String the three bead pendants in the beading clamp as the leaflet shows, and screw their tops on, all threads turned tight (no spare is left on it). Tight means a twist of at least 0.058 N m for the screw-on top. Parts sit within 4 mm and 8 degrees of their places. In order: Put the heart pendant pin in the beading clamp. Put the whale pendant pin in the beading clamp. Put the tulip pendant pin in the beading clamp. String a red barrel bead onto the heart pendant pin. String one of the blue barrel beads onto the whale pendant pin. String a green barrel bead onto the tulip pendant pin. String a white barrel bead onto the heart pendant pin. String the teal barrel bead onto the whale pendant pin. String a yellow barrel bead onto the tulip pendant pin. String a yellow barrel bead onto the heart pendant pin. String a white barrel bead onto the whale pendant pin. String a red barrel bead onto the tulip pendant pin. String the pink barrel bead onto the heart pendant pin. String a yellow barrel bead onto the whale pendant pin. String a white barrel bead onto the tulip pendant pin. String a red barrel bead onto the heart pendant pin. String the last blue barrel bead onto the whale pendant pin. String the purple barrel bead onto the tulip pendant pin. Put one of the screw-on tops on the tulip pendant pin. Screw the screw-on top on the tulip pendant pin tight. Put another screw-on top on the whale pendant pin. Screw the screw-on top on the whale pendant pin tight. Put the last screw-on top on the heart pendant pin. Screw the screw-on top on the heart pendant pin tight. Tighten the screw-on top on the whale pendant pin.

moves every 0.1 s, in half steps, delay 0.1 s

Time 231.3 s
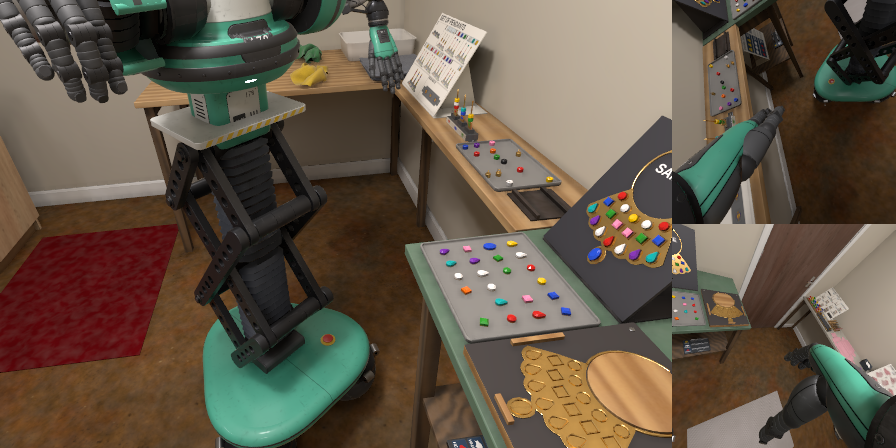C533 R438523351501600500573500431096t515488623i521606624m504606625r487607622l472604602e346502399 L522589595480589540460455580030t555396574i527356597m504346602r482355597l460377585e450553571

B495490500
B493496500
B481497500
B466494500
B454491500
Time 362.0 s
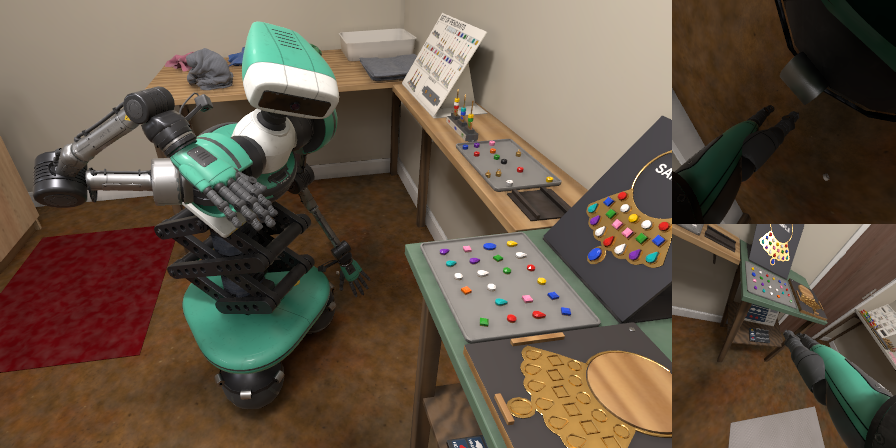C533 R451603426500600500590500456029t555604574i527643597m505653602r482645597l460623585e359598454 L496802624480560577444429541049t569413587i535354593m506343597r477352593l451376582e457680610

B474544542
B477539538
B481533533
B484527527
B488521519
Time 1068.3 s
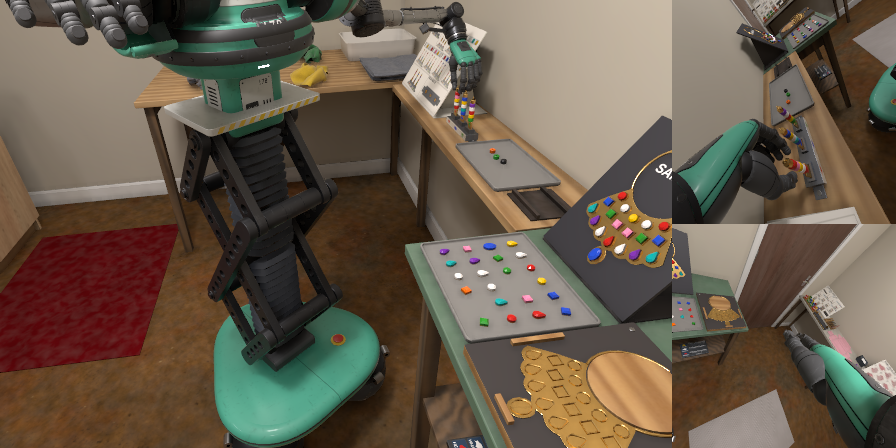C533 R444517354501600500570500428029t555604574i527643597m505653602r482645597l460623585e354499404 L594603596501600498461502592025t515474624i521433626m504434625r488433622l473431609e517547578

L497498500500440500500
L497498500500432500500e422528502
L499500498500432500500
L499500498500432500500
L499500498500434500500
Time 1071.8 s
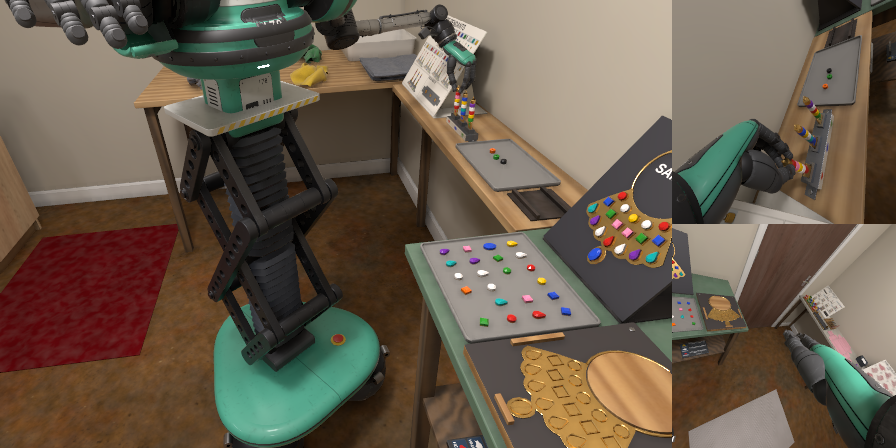C533 R444517354501600500570499428029t555604574i527643597m505653602r482645597l460623585e354499404 L593603596501600500427501568003t517463624i521442626m504448624r488450622l472448610e503552579

L500500500500538500500
L500498500500538500500
L500498500501538502500
L502498499501540502500
L502498499500538500500
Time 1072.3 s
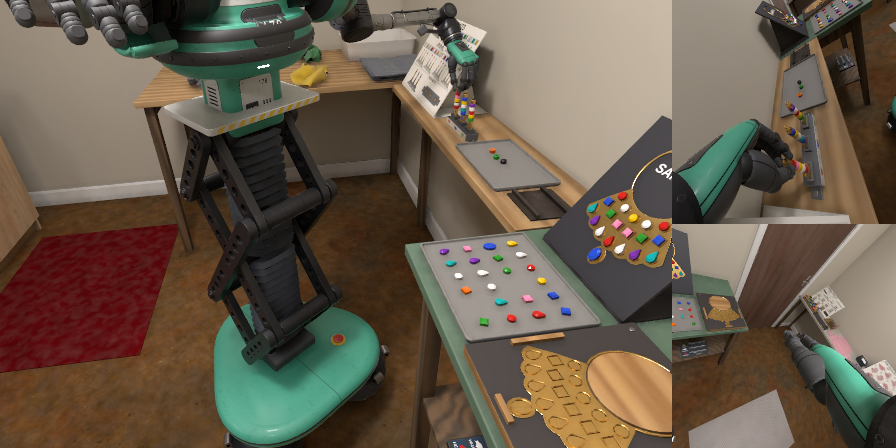C533 R444517354501600500570499428029t555604574i527643597m505653602r482645597l460623585e354499404 L593603596501600499456501590004t517464624i522442626m504448624r488450622l472448610e514548579

L500500500500530500500t498488496m501502500
L500500500500520500500
hold
hold
L500500500501502502500t497487495i498513495
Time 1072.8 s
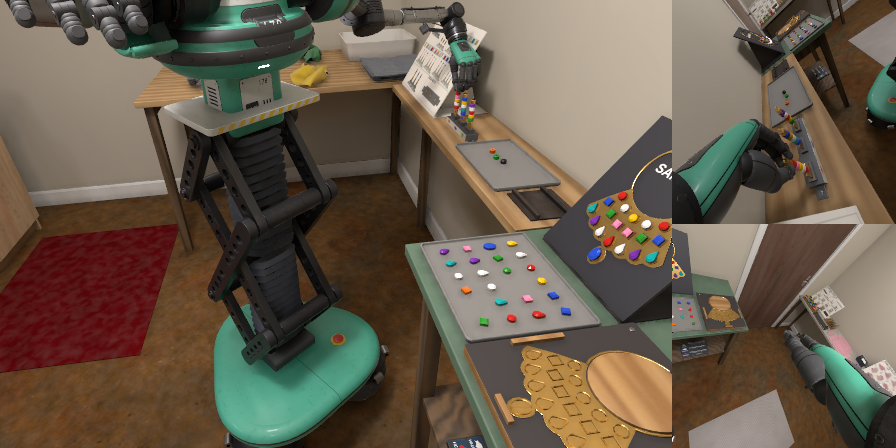C533 R444517354501600500570499428029t555604574i527643597m505653602r482645597l460623585e354499404 L594603596502600499471501596004t516464624i522442626m504448625r488450622l472448610e520545578

hold
Lt497486495
hold
hold
hold
hold
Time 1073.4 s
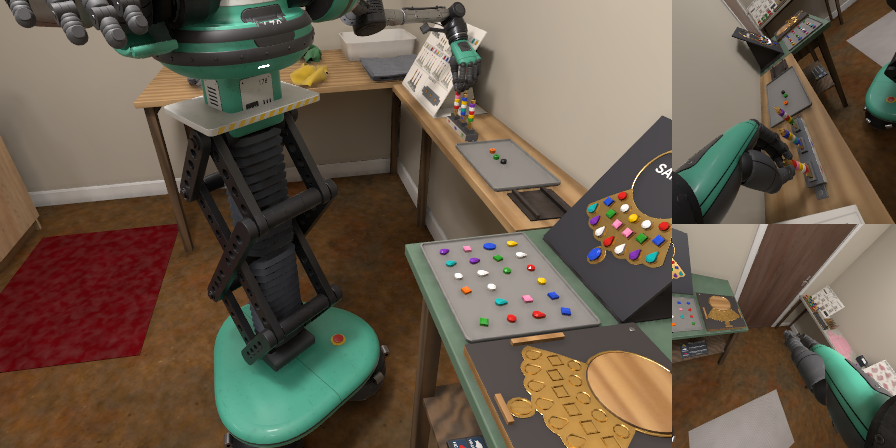C533 R444517354501600500570499428029t555604574i527643597m505653602r482645597l460623585e354499404 L594603596501600499472501596004t516464624i521442626m504448625r488450622l472448610e520545578

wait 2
L498498501498500501500t498488496i500511496m500501499
Lt499496499i500504499
Lt500501500i500499500m500499500
L500498500500498500500t500501500m500499500r500498500l500498500
Lt500502500i499498500m500498501r500497500l500497500
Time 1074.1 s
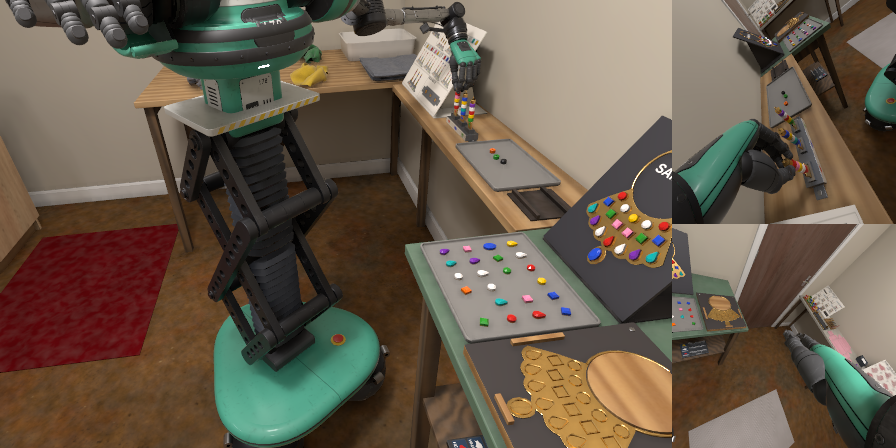C533 R444517354501600500570499428029t555604574i527643597m505653602r482645597l460623585e354499404 L593603596501600499471501596006t516465624i521441626m504448625r488450622l472448610e520545578

Lt500502500i499498500m500497500r500496500l500496500
Lt500505499i500496499m500493500r500494500l500494500
Lt499508500i500493499m500487500r500490500l500487500
Lt499506500i500495499r500487500
Li500497500r500491500l500491500
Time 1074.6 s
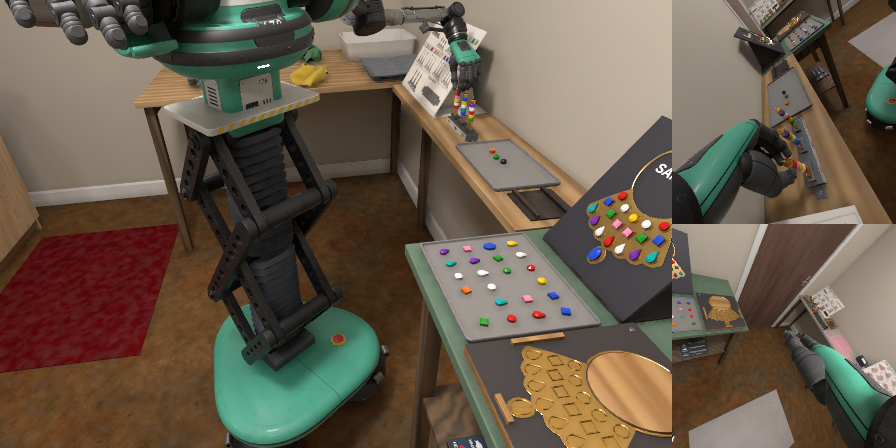C533 R444517354501600500570499428029t555604574i527643597m505653602r482645597l460623585e354499404 L593603596501600499471501596021t516472624i521435625m504438625r488441622l472437610e520545578

Lr500494500l500495500
hold
L500500500
Lt500499500
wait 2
L500500500500490500500
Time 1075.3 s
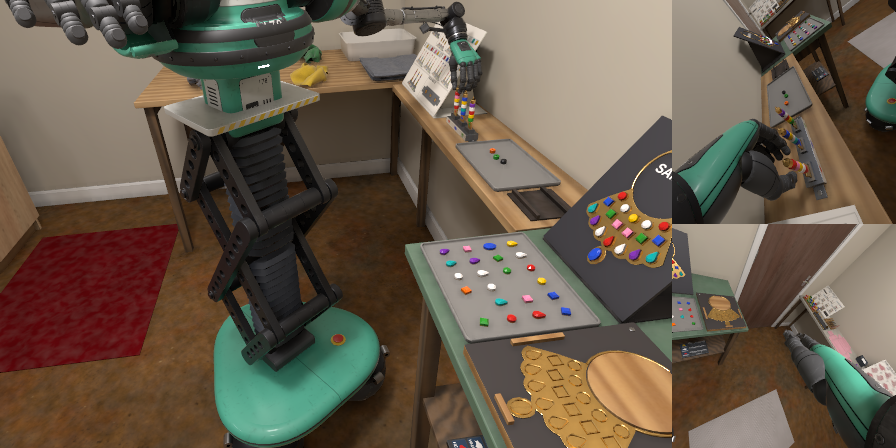C533 R444517354501600500570499428029t555604574i527643597m505653602r482645597l460623585e354499404 L593603596501600499471501596025t515473624i521433625m504433625r488433622l472430610e520545578

L499502498500476500500
L497502500500456500500e443520507
L498500501500440500500
L499498498500434500500
L499498498500432497500
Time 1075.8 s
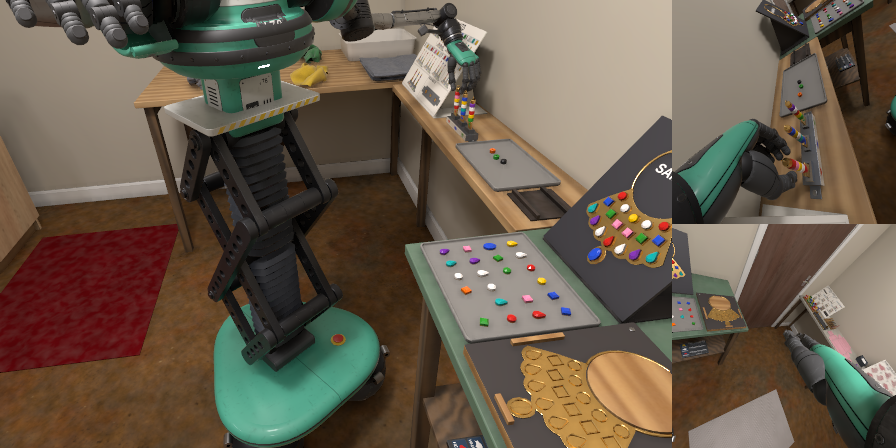C533 R444517354501600500570499428029t555604574i527643597m505653602r482645597l460623585e354499404 L593603596500600499438501579025t515473624i521433625m504433625r488433622l472430610e506551579

L500500500500430497500
L500500500500432500500
L502498499500446500500
L500498500499462498500t500499500i500502500m500502500r500502500l500503500
L500500500499480498500t500496500i500504500m500505500r500505500l500505500
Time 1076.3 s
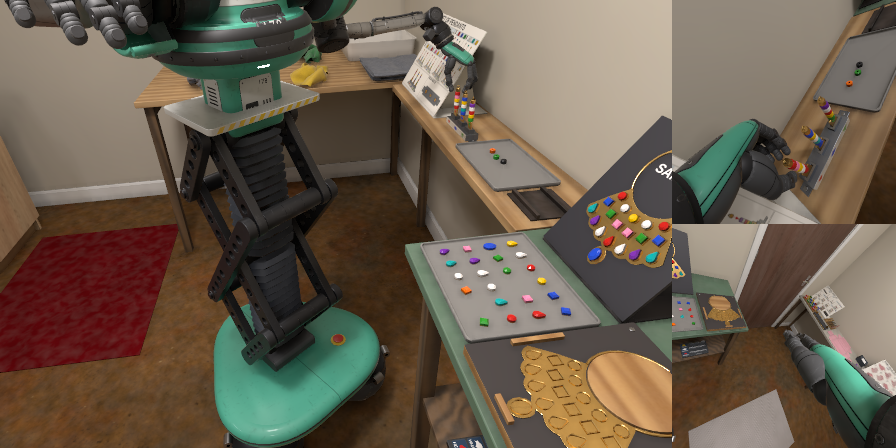C533 R444517354501600500570500428029t555604574i527643597m505653602r482645597l460623585e354499404 L593603596501600500405501532025t515473624i521433625m504433625r488433622l472430610e492556577

Li500504500l500506500
Lt500496500i500504500m500505500r500505500l500506500
Lt500497500i500504500m500505500r500505500l500506500
Lt500497500i500504500m500505500r500505500l500506500
Lt500496500i500505500m500505500r500505500l500507500
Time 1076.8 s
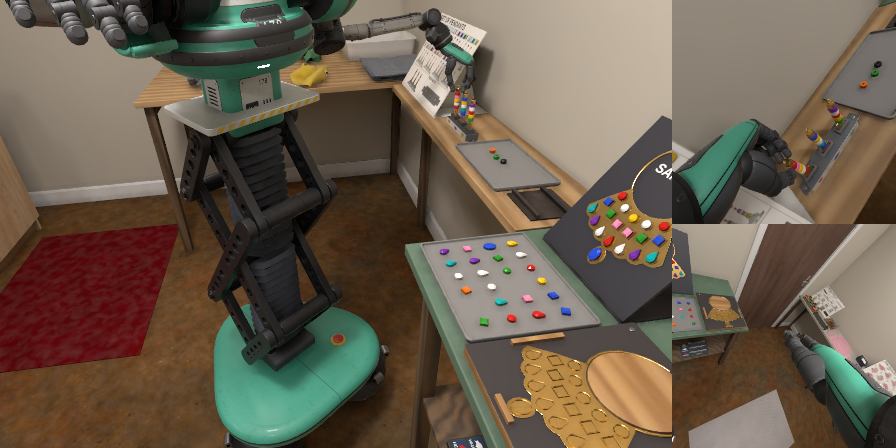C533 R444517354501600500570499428029t555604574i527643597m505653602r482645597l460623585e354499404 L593603596501600499404501527013t515468624i521439625m504441625r488440622l472439610e492556577

Li500505500m500505500r500505500l500507499
Lt500501500i500501500m500505500r500505500
Li500499500m500505500r500505500
Lt500493498i500504498m500500499
Lt501486496i500508497m500501498
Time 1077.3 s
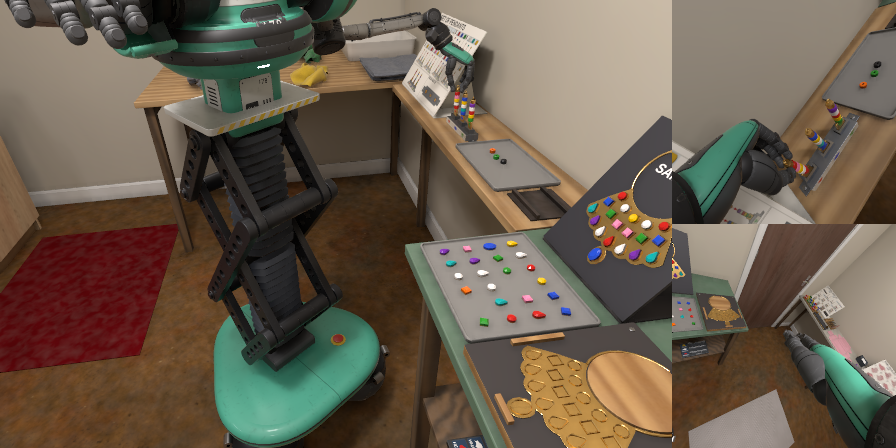C533 R444517354501600500570499428029t555604574i527643597m505653602r482645597l460623585e354499404 L593603596501600499404501527009t515468624i521441626m504448626r488448622l472447609e492556577

hold
Lt501489497
Li499508497
hold
hold
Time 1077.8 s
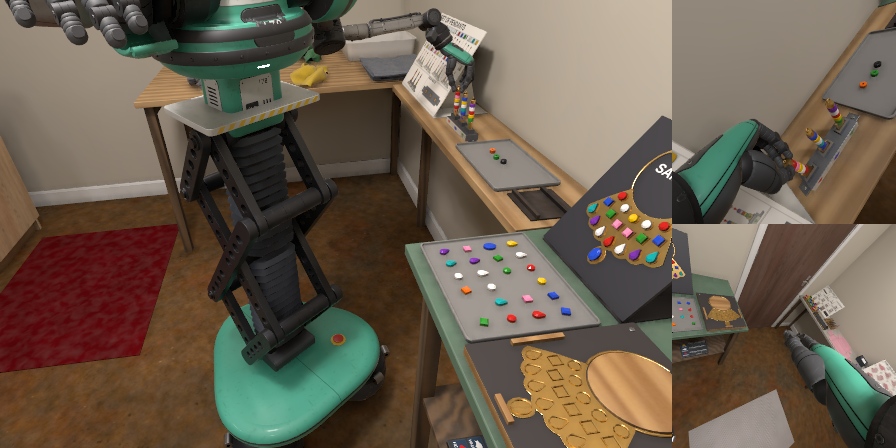C533 R444517354501600500570499428029t555604574i527643597m505653602r482645597l460623585e354499404 L593603596501600499404501527005t515464624i521441625m504447624r488449622l472447609e492556577

hold
hold
hold
hold
hold
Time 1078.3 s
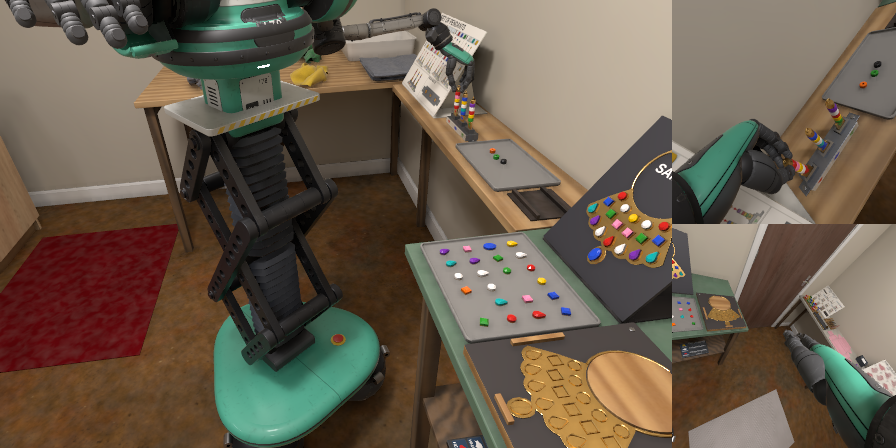C533 R444517354501600500570499428029t555604574i527643597m505653602r482645597l460623585e354499404 L593603596501600499404501527005t515464624i521441625m504447624r488449622l472447609e492556577

hold
hold
hold
hold
hold
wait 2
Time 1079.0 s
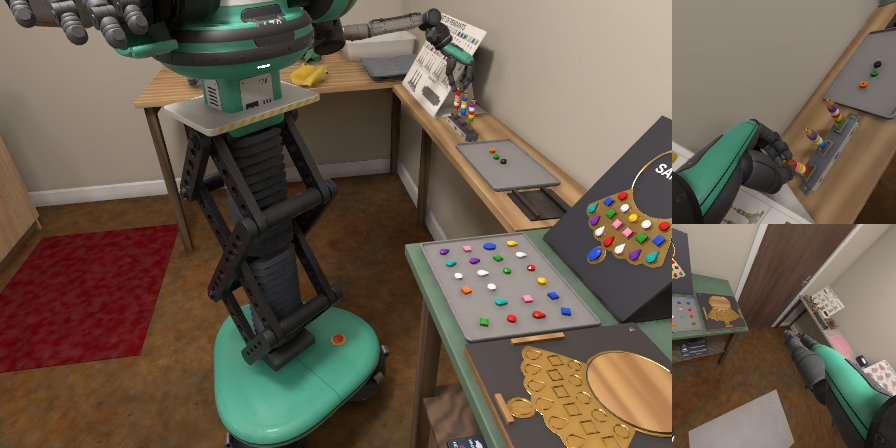C533 R444517354501600500570499428029t555604574i527643597m505653602r482645597l460623585e354499404 L593603596501600499404501527005t515464624i521441625m504447624r488449622l472447609e492556577

hold
L500500500500506503500
L500500500500514503500
L500500500501526502500
L500500500500536500500i499510497m500500501
L500500500500538500500
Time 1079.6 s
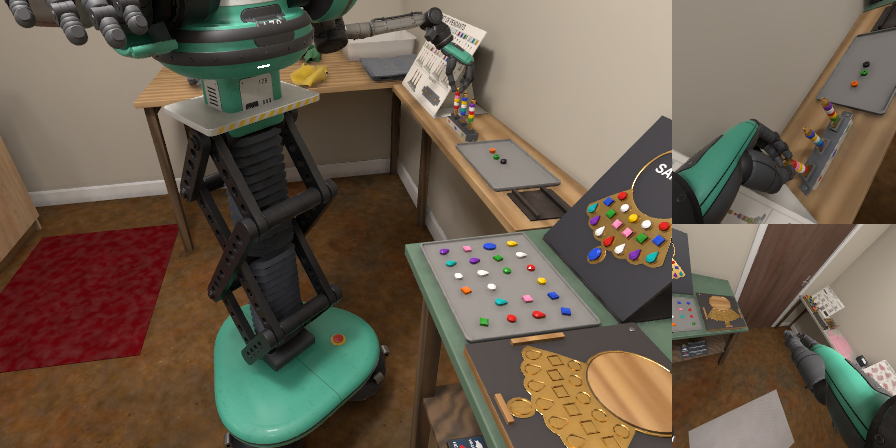C533 R444517354501600500570499428029t555604574i527643597m505653602r482645597l460623585e354499404 L593603596500600500408500540005t516464624i521441625m504448624r488449622l472447609e496554578

L500498500500538500500
L500500500500538500500
L501500502500538500500
L501500502500540500500
L500500500500540500500
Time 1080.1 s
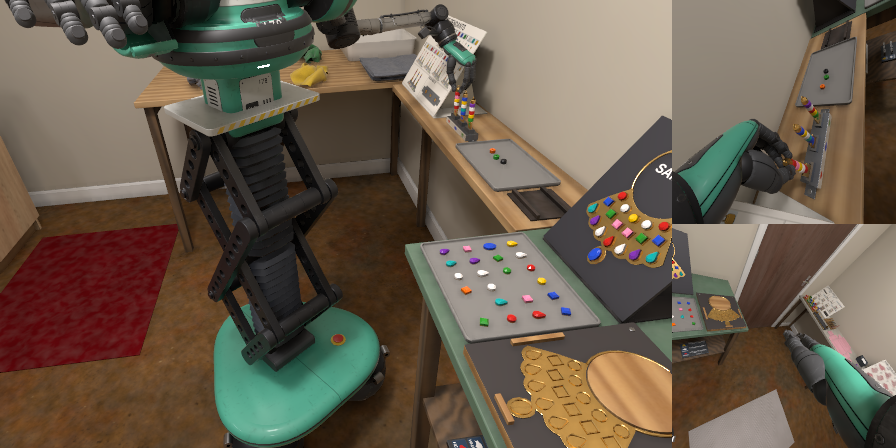C533 R444517354501600500570499428029t555604574i527643597m505653602r482645597l460623585e354499404 L593603596501600500429501570005t517464624i521441626m504448625r488449622l472447609e505551579

L500500500498538501500
L502500499498538501500
L502500499500538500500t497491497
L500498500500538500500
L500500500501530502500
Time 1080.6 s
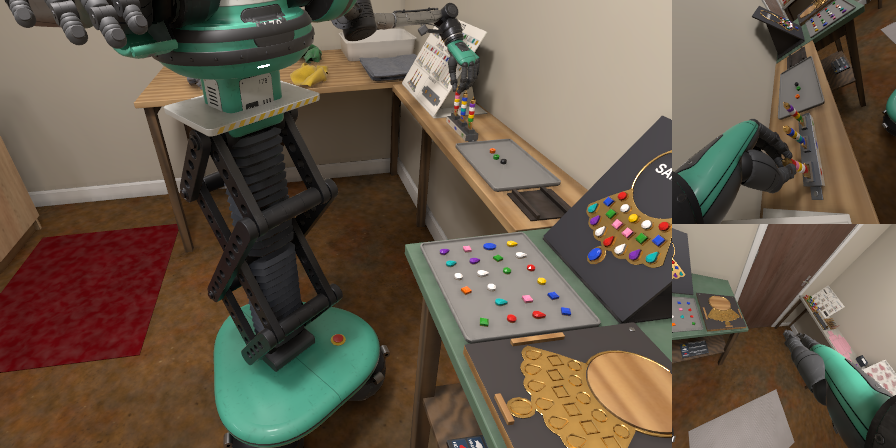C533 R444517354501600500570499428029t555604574i527643597m505653602r482645597l460623585e354499404 L593603596501600499459502591004t518463624i521441626m504448625r488449622l472447609e517546579

L501500502501520502500t495490496i500512496m501500499
L500500500500510500500t495488496m501501499
L500498500500504500500t495487495i499513495
L500498500t497490496i498512496
Lt498488495i498513495
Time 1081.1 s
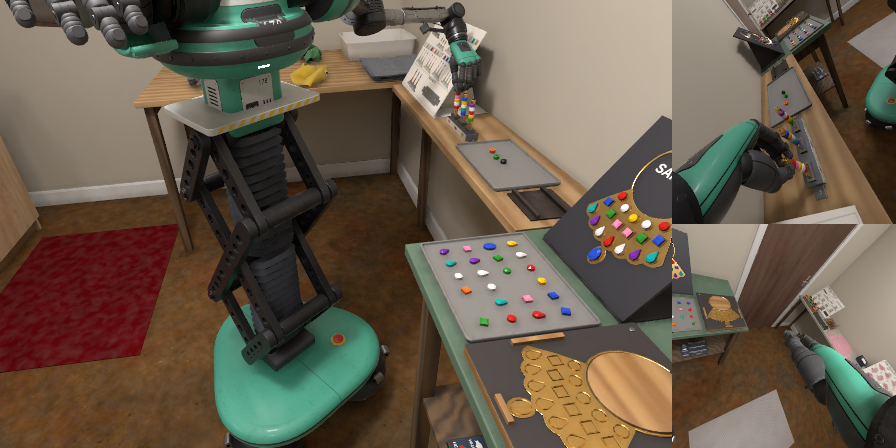C533 R444517354501600500570499428029t555604574i527643597m505653602r482645597l460623585e354499404 L593603596500600499471501596004t516463624i522441626m504447625r488449622l472447609e521545578

Lt498487495
Lt498492497i499511496m500499500
hold
Lt498491497i499512496
Lt498489496m500501500
Lt498487496i499513495
Lt498489496
Lt498494498i500509497m500499500
Lt499498499i500503499m500499500
L498500501t500501500i500499500
